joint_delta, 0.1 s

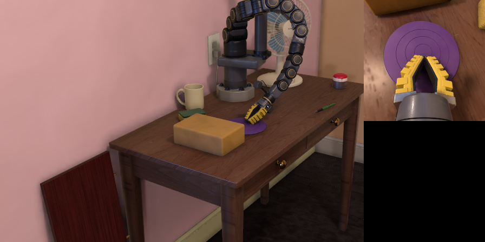R joints -45 22 -34 28 -21 10 -21, 292 175 25, 66 -46 -60, -57 -82 0, 0. Camera 2009 788 757, -82 -43 -37, -45 89 -5

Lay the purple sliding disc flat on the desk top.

R469502511497511506499500
